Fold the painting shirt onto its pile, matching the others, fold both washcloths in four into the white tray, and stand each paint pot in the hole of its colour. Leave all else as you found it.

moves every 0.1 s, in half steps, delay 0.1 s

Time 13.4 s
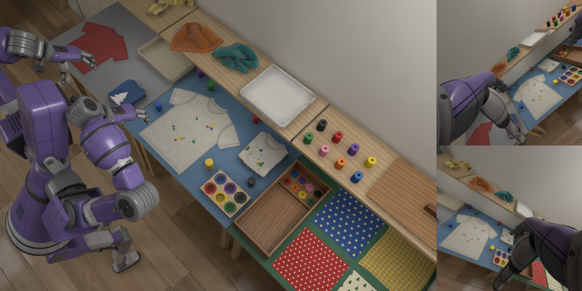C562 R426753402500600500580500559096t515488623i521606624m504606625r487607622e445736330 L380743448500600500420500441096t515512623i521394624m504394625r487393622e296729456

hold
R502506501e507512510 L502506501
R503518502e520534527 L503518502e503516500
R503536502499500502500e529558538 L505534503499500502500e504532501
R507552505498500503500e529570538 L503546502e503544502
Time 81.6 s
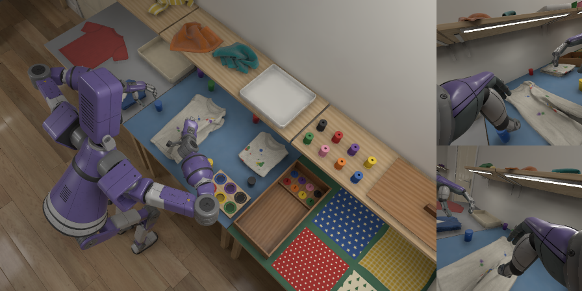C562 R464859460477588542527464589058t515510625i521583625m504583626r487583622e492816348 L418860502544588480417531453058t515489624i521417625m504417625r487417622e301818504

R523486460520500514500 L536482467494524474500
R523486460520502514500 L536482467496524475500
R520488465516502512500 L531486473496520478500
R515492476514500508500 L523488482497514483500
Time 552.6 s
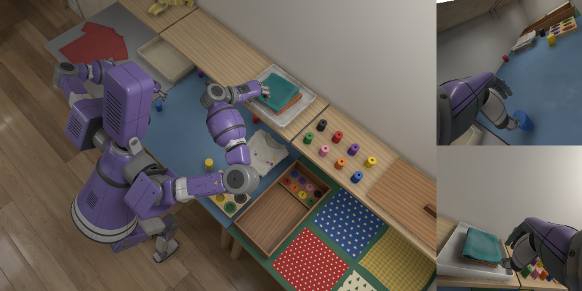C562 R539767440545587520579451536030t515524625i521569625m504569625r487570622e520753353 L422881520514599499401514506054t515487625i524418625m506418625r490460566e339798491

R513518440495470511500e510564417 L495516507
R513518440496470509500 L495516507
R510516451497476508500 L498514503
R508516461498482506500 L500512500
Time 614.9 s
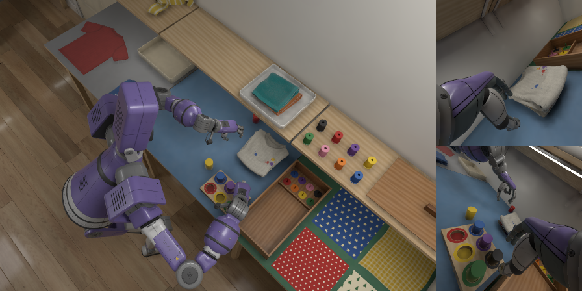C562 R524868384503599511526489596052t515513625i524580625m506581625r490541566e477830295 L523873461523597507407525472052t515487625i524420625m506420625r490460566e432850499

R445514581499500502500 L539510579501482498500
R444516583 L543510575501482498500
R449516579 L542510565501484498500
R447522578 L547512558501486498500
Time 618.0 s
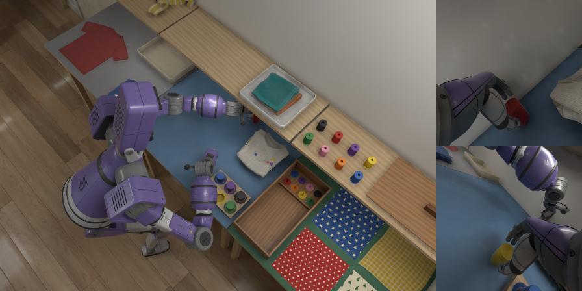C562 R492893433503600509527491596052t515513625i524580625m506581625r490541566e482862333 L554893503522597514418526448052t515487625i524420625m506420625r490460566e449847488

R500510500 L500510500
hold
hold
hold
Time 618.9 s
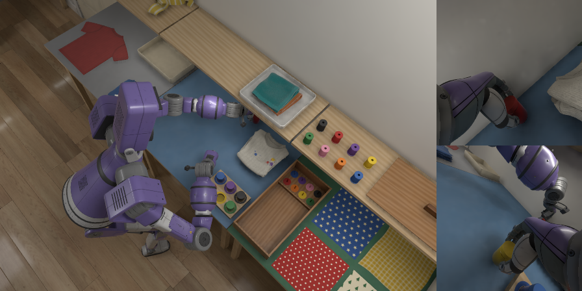C562 R492895433503600509527491596043t515517625i524575625m506576625r490541566e482862332 L554895503522597514418526448043t515483625i524425625m506425625r490460566e449847488

Rt500504500i500495500m500495500 Lt500496500i500505500m500505500
Rt500504500i500495500m500495500 Lt500501500i499500500m500505500
Rt500501500i500499500m500499500 Lt500496499i499502499m500501499
Rt500505499i499498500m500498499 Lt501490498i499503499m500502499r500500498
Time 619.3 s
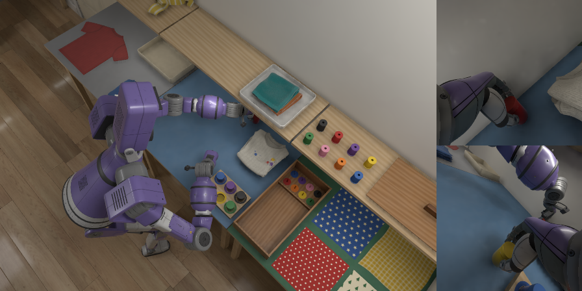C562 R492895433503600509527491596036t515520625i524571626m506571626r490541566e482862332 L554895503522597514418526448037t515481625i524428626m506429626r490460566e449847488

Rt500510498i499497499m500496498r500500497 Lt501486497i500506499m500503498r500500497
Rt501513497i499495499m500495498 Lm500504499
Rr500500497 Lm500505498r500500497
Rt501512498i499493499m500493499r500500497 Li499507499m500506499r500500497
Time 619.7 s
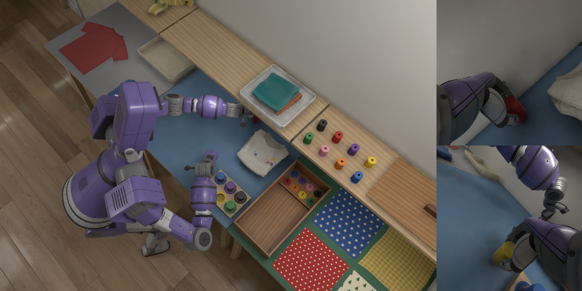C562 R492895433503600509527491596034t515521624i524571625m506571625r490541564e482862332 L554895503522597514418526448035t515479624i524428625m506429625r490459563e449847488

Rm500493498
Rr500500497 Lr500500497
hold
Rr500501497
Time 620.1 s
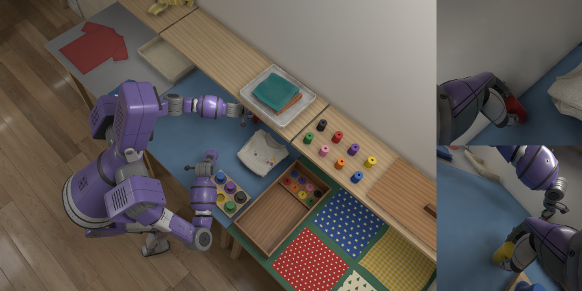C562 R492895433503600509527491596034t515521624i523570626m507570625r490541561e482862332 L554895503522597514418526448035t515479624i524429625m506429625r490459560e449847488

Li499506499m500505498r500499498
hold
Rr500501498
Lr500499499
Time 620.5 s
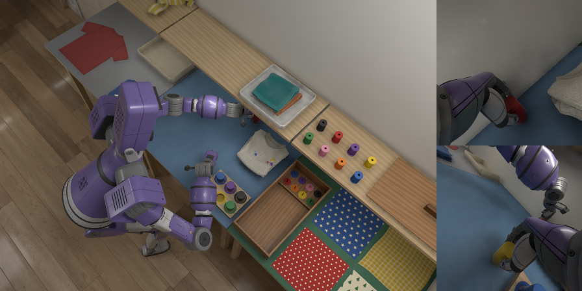C562 R492895433503600509527491596034t515521625i523570626m507570625r490542558e482862332 L554895503522597514418526448035t515479624i524429625m506429625r490459557e449847488

hold
R500492500 L498492499
R500474500 L497472498
R500452497500498500500 L489452492
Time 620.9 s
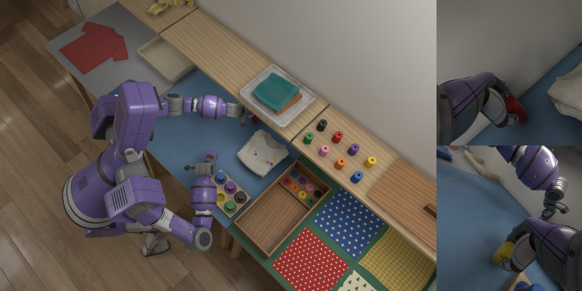C562 R492894433503600508527491596034t515521625i523570626m507570625r490543556e482862332 L554894503522597514418526448035t515479624i524429625m506429625r490458556e448847488

R500436490500496500500 L474440484500504500500
R503432478500496500500 L457440474500510500500e460490545
R506444465500494500500 L442452468500512500500
R509456453500492500500 L431464463499514502500
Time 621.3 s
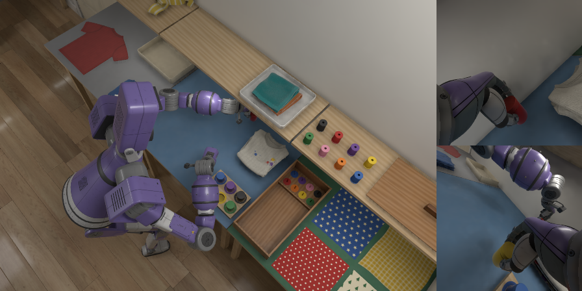C562 R492882430503600509525491597034t515521625i523570626m507570625r490543556e485858332 L548882499523596514416527452035t515479624i524429625m506429625r490458556e444846494

R512472442499490502500 L427478458499516502500
R515480434499488502500 L427484458499518502500
R521486426500486500500 L425490454499518502500e438498535
R523492423500486500500 L428492453499518502500e442494533
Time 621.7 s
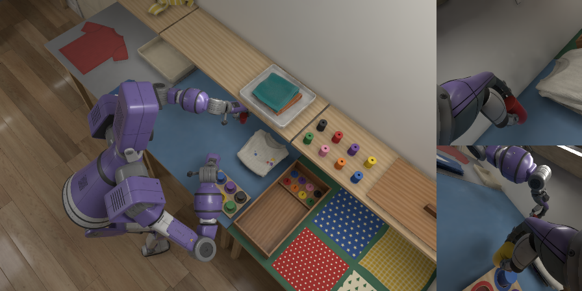C562 R495876418502600509517491598034t515521625i523570626m507570625r490543556e486851320 L533878491524596511411526462035t515479624i524429625m506429625r490458556e431847502

R527496421498486499500 L429494452499518502500e446494528
R532500420497486500500 L432496454499518502500e449494523
R537506421499486502500 L438496456500518500500
R536518425499486502500 L441498455500518500500
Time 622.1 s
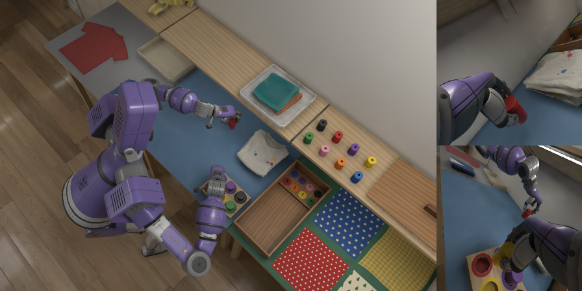C562 R500875402501600508507492599034t515521625i523570626m507570625r490543556e482841305 L519876481525597508407526473035t515479624i524429625m506429625r490458556e420845508

R530534438497490500500i500495499m499495499 L445498453499516502500
R519548457 L453500459499512502500
R509552477 L466502468499510502500
R501540496 L483500483
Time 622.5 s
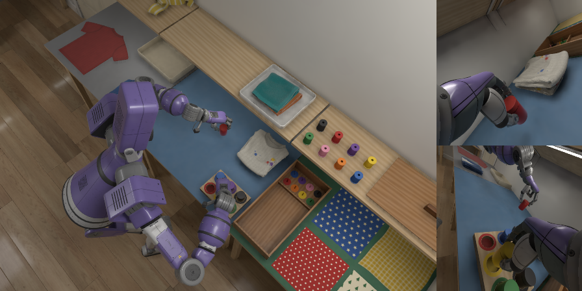C562 R506883390500600507501493600033t515521625i524570626m506570625r490543556e476836297 L509876472526597505405526483035t515479624i524429625m506429625r490458556e413845511

R499520502
R500506500
R500500500
hold
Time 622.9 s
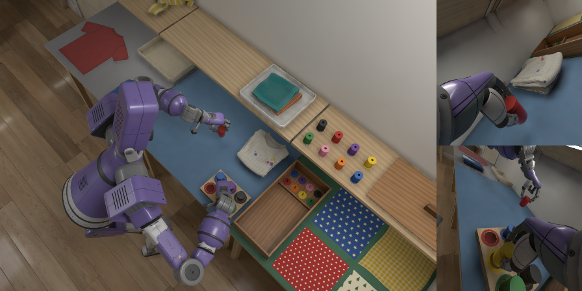C562 R506887390500600507501493600033t515522625i524570626m506570626r490543556e475837297 L507876471525597505405526484035t515479624i524429625m506429625r490458556e412845511

hold
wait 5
R500502500
R500506500
R500512500
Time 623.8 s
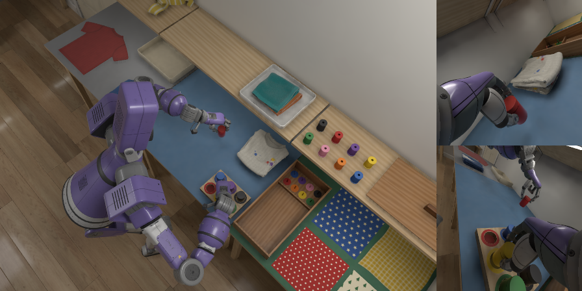C562 R506887390500600507501493600033t515522625i524570626m506570626r490543556e475837297 L507876471525597505405526484035t515479624i524429625m506429625r490458556e412845511

R500514500
R500514500
R500514500e501498498
R500514497
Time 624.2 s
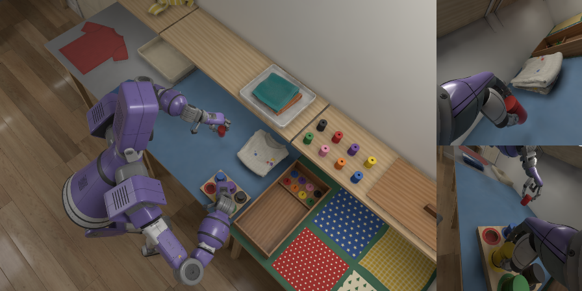C562 R506890390500600507501493600033t515522625i524570626m506570626r490543556e475839297 L507876471525597505405526484035t515479624i524429625m506429625r490458556e412845511

R501512498
R500512500
R499510502
hold
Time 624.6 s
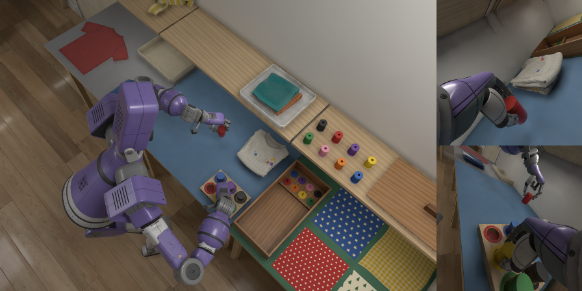C562 R506893390500600507501493600033t515522625i524570626m506570626r490543556e475839297 L507876471525597505405526484035t515479624i524429625m506429625r490458556e412845511

hold
R500500500
Rt500512497i499494498m501494498
hold
hold
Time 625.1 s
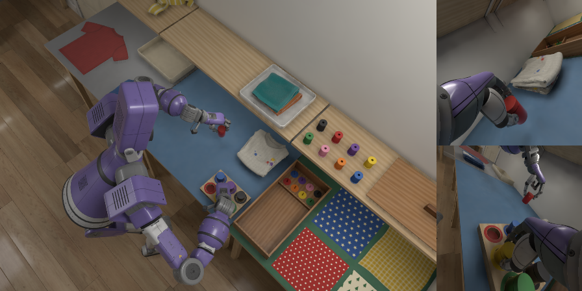C562 R506893390500600507501493600033t515522624i524570625m506570626r490543556e475839297 L507876471525597505405526484035t515479624i524429625m506429625r490458556e412845511

hold
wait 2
Rt501510498i499495499m500496498
Rt500504500i500498500m500498500
Rt500499500i500501500m500501500
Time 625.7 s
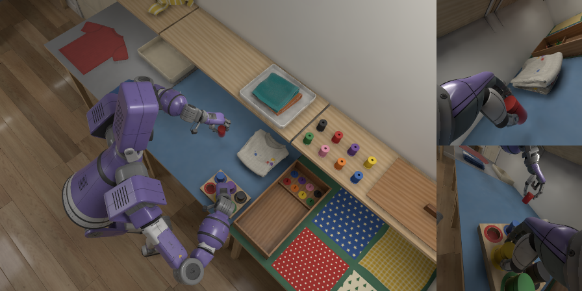C562 R506893390500600507501493600033t515521624i524570625m506570625r490543556e475839297 L507876471525597505405526484035t515479624i524429625m506429625r490458556e412845511

Rt500499500i500501500m500501500
Rt500498500i500502500m500502500
Rt500498500i500502500m500502500
Rt500495500i500506500m500506500r500500501
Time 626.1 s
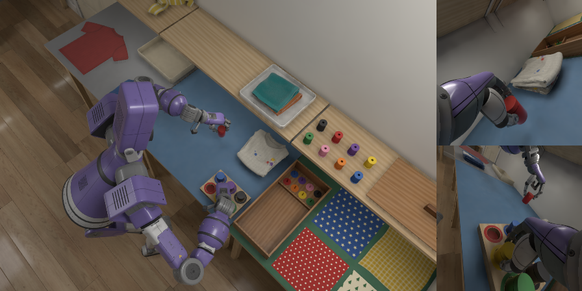C562 R506893390500600507501493600038t515519624i524572625m506572626r490543556e475839297 L507876471525597505405526484035t515479624i524429625m506429625r490458556e412845511

Rt500494500i500508500m500508500r500499505
Ri499507500
Rr500499505
Rr500499505
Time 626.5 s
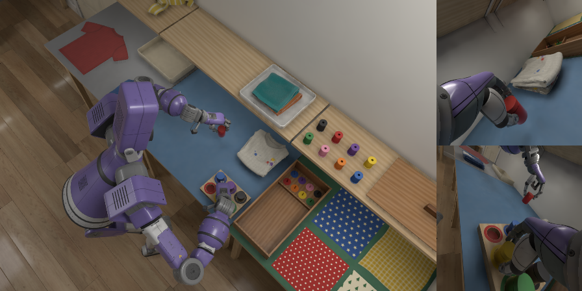C562 R506893390500600507501493600051t515514624i524580625m507580626r490542561e475839297 L507876471525597505405526484035t515479624i524429625m506429625r490458556e412845511

Rr500499505
hold
R500492500
R500484500
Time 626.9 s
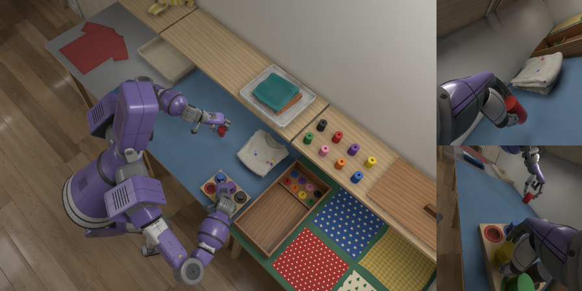C562 R506893390500600507501493600052t515513624i524580625m507580626r490541566e475839297 L507876471525597505405526484035t515479624i524429625m506429625r490458556e412845511

R500474500
R501466498
R501460498
R500456500
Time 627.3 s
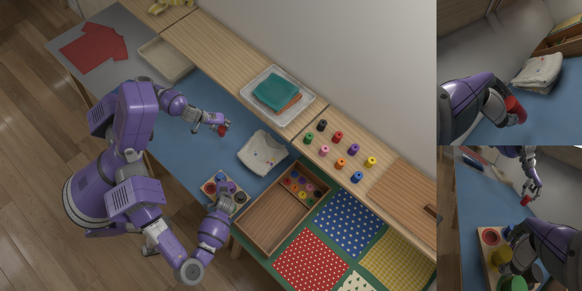C562 R506887390500600507501493600052t515513624i524580625m507580626r490541566e475837297 L507876471525597505405526484035t515479624i524429625m506429625r490458556e412845511

R499468502 Lt501489499i499507499r500499499
R500486500500498500500
hold
hold
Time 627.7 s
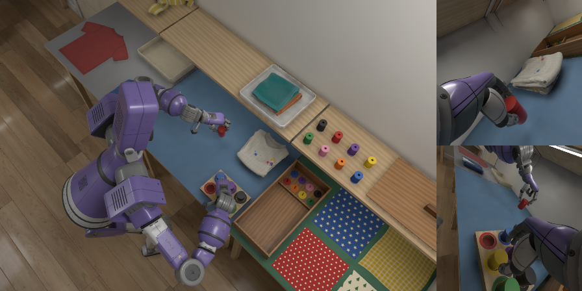C562 R506882390500600507501493600052t515513624i524580625m507580626r490541566e476835296 L507876471525597505405526484035t515480625i524429626m506430625r490457556e412845511

R507488490503502500500 L488498482500504500500
R515474479503504500500 L476498461500508500500
R524462463503506500500 L465496438500510500500e501508496
R531456453502508501500 L462496426500514500500e507512490
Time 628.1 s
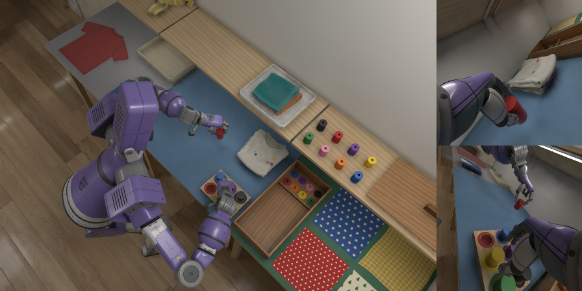C562 R508879387501600508502492600052t515513624i524580625m507580626r490541566e475833295 L504876466526597504404526487035t515480625i524429626m506430625r490457556e411846511

R536454447502508501500 L462498416500516500500e513520485
R536458447503508500500 L463500414500516500500e521528478
R536468447503508500500 L467500415500514500500e527532473
R539472445503510500500 L471500413500514500500e534534466
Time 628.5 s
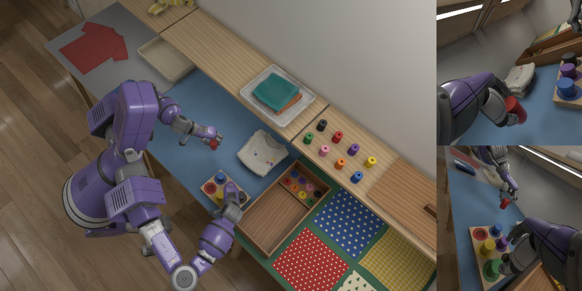C562 R515870377501599510508490599052t515513624i524580625m506580626r490541566e472825289 L496875449526597501404526497035t515480625i524429626m506430625r490457556e414849508

R542476441503510500500 L476502409500514500500e540538457
R542478441503510500500 L481502410499512502500e545538451
R540482440503510500500 L484504405499512502500e549540442
R538484443503510500500 L491506405500512500500e550536437
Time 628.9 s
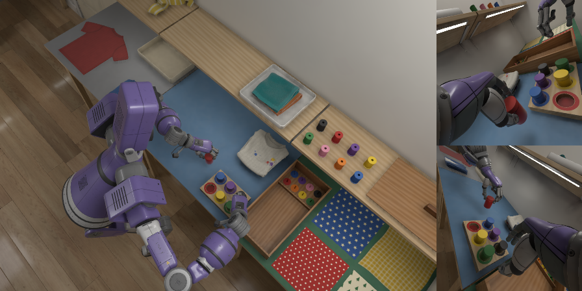C562 R523865365502599512515487598052t515513624i524580625m506580626r490541566e468818285 L491876430526597498404526506035t515480625i524429626m506430625r490457556e421857499

R533490450502508501500 L498510406500512500500i499506498m500504499e550534433
R529492459500506500500 L506512406499512502500e548530429
R524496466500506500500 L513520409499512502500e542526431
R520496472501506498500 L516528423497510500500e528520444
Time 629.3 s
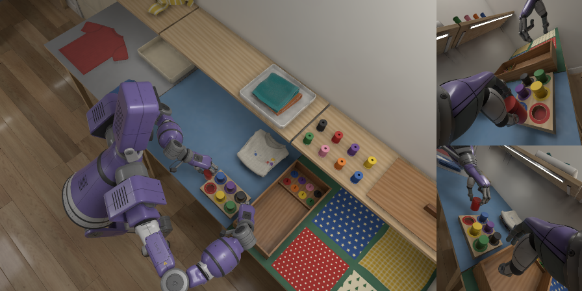C562 R529863355503599513520486597052t515513624i524580625m506580626r490541566e466814284 L491878411525597496404525514035t515480625i524429625m506430625r490457556e431864485

R513500478500504500500 L510540451497506500500e505516469
R509500487 L503544482e487512494
R505500493498502499500 L500530500
hold
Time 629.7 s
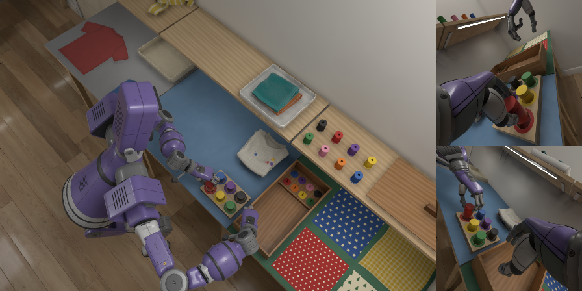C562 R532863351503599514522486596052t515513624i524580625m506580626r490541566e465813283 L493886402525597495405525517035t515480625i524429625m506430625r490457556e434868478

hold
R500500500
L500500500
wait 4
L499504502
L499508502
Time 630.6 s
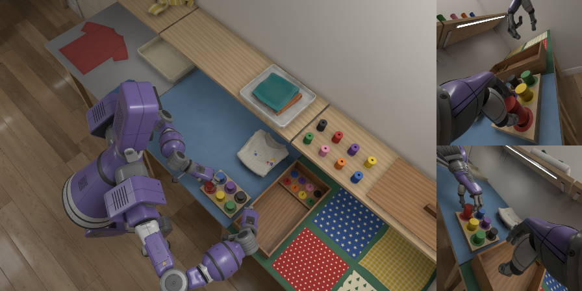C562 R532863351504599513523486596052t515513624i524580625m506580626r490541566e465813283 L493886403525597494405525517035t515480625i524429625m506430625r490457556e433868478

L500512503
L500512503
L500514500
L500516500
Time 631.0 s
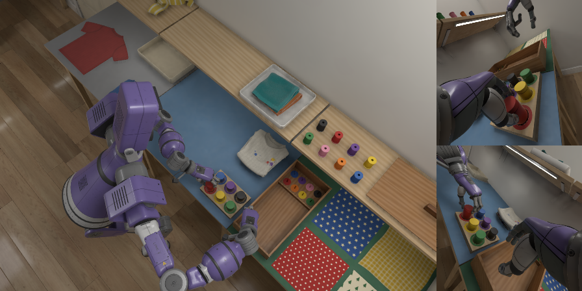C562 R532863351504599513523486596052t515513624i524580625m506580626r490541566e465813283 L493889403525597494405525517035t515480625i524429625m506430625r490457556e432868479

L500516500
L500516500
L498512499
L500510500
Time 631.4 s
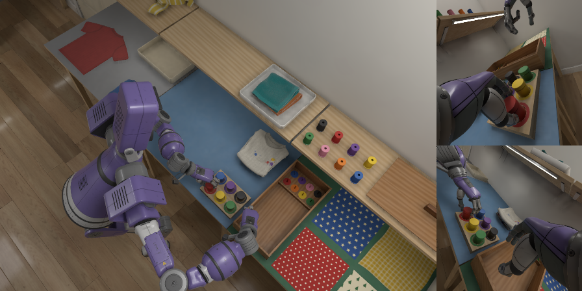C562 R532863351504599513523486596052t515513624i524580625m506580626r490541566e465813283 L493892403525597494405525517035t515480625i524429625m506430625r490457556e430869479

hold
hold
hold
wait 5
Lt501493499i500503500m500502500
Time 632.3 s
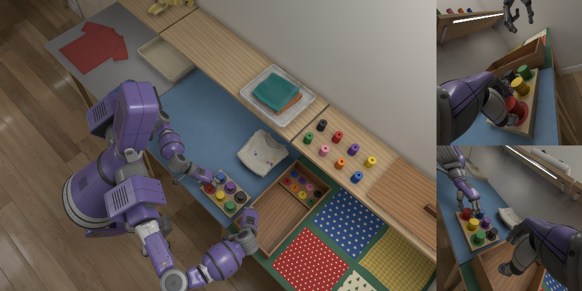C562 R532863351504599513523486596052t515513624i524580625m507580626r490541566e465813283 L493893403525597494405525517035t515480625i524429625m506430625r490457556e429870479

Lt500499500i500501500m500501500
Lt500501500i500499500m500499500
Lt500502500i500499500m500498500
Lt500502500i500498500
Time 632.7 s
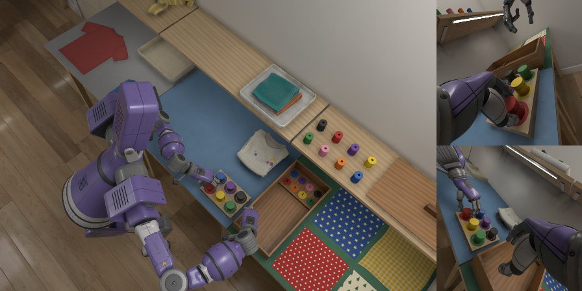C562 R532863351504599513523486596052t515513624i524580625m506580626r490541566e465813283 L493893403525597494405525517038t515481625i524428625m506429625r490457556e430870479

Lt500503500i500497500m500497500
Lt500506500i500492500m500493500r500501503
Lm500493500r500501505
Lt500503499r500501505
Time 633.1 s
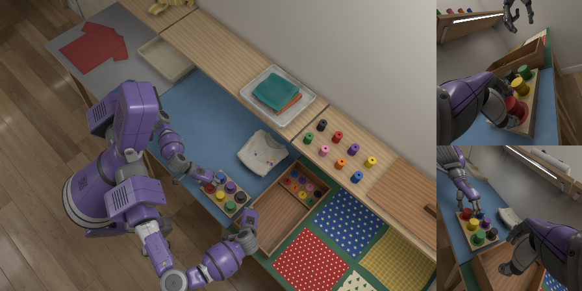C562 R532863351504599513523486596052t515513624i524580625m507580626r490541566e465813283 L493893403525597494405525517047t515485625i524423625m506423625r490457557e430870479

Lr500501505
Lr500501505
Lr500501504
L500496500r500501503
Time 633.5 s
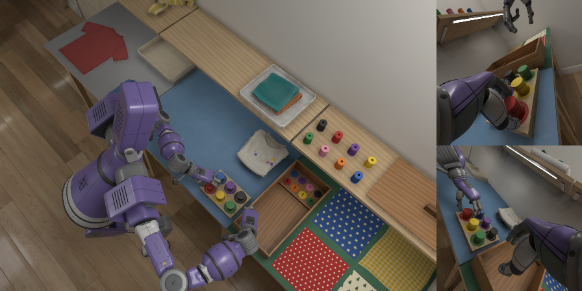C562 R532863351504599513523486596052t515513624i524580625m506580626r490541566e465813283 L493893403525597494405525517052t515487624i524420625m506420625r490459564e430870479

L500488500
L500478500
L500468500
L500462500
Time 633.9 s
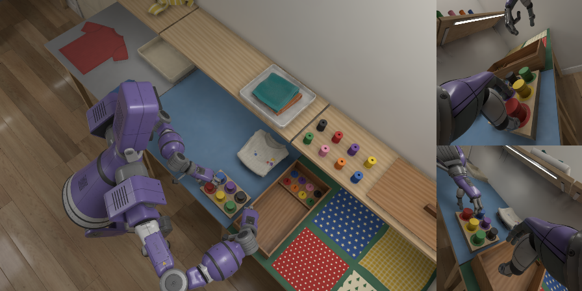C562 R532863351504599513523486596052t515513624i524580625m506580626r490541566e465813283 L493890403525597494405525517052t515487624i524420625m506420625r490460566e430869479

L500454500e526486499
L500460500
L500476500
hold
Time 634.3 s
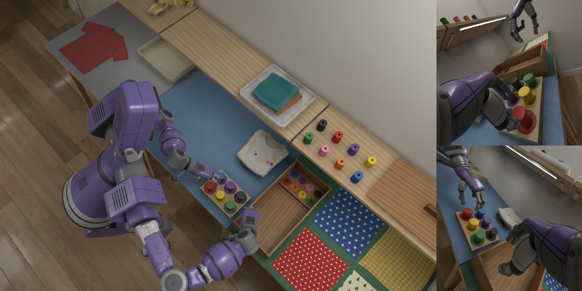C562 R532863351504599513523486596052t515513624i524580625m506580626r490541566e465813283 L493882403525597494405525517052t515487624i524420625m506420625r490460566e435867478

hold
hold
L500492517t500505500i500495500m500495500
L499484539502500501500t500509500i500491500m500491500
L500476566502498501500
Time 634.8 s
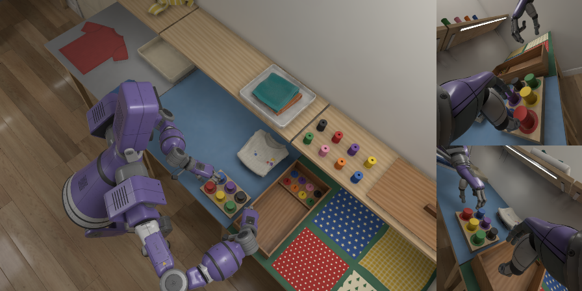C562 R532863351504599513523486596052t515513624i524580625m507580626r490541566e465813283 L493881405525597494405525517057t515489624i524417625m506418625r490460566e435867479

L498474579502498504500
L496472588502498504500m500498500e469458574
L495476590502498504500e464452575
L495480590502498504500
